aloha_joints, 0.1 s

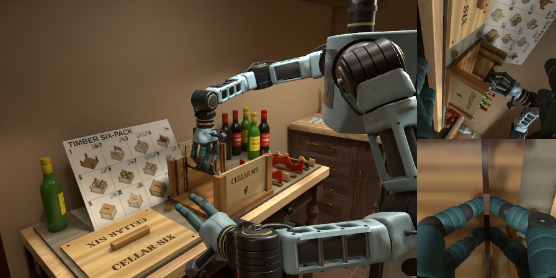R joints 79 24 -94 87 80 -79 5, 489 -58 165, 2 2 -100, 50 86 2, 0, tips 19 -8 130, 19 8 131, -19 8 131, -19 -7 131. L joints -24 19 35 104 -81 79 -60, 391 333 171, 61 -73 -32, 49 3 87, 112, tips 19 66 131, 19 -66 131, -19 -66 131, -19 66 131. Torso joints 863. Base. Camera 222 889 533, 25 -93 -27, -97 -25 -3
[-0.413, 0.335, 0.617, 1.808, -1.411, 1.376, -1.044, 1.00, 0.019, 0.066, 0.131, 0.019, -0.066, 0.131, -0.019, -0.066, 0.131, -0.019, 0.066, 0.131, 1.379, 0.411, -1.647, 1.514, 1.388, -1.385, 0.083, 0.00, 0.019, -0.008, 0.130, 0.019, 0.008, 0.131, -0.019, 0.008, 0.131, -0.019, -0.007, 0.131, 0.863, 0.000, 0.000, 0.000]

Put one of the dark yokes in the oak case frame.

[-0.413, 0.335, 0.618, 1.809, -1.411, 1.376, -1.044, 1.00, 0.019, 0.066, 0.131, 0.019, -0.066, 0.131, -0.019, -0.066, 0.131, -0.019, 0.066, 0.131, 1.310, 0.377, -1.709, 1.435, 1.340, -1.284, 0.064, 0.00, 0.019, 0.015, 0.117, 0.019, -0.028, 0.103, -0.019, -0.028, 0.103, -0.019, 0.028, 0.103, 0.863, 0.000, 0.000, 0.000]
